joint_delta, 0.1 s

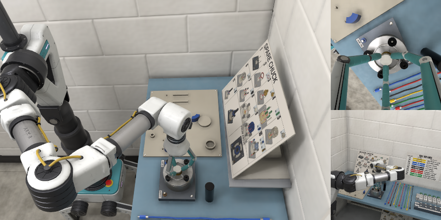R joints 102 57 -110 116 93 -79 116, 514 -270 88, -5 1 -100, 52 -85 -4, 25, tips 0 -19 199, 16 10 199, -17 10 199. Torso joints 404. Base. Camera 591 -821 1073, -10 64 -76, 99 5 -9

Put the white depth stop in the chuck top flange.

R494500498499493506500485t500507498i490494497m510494497
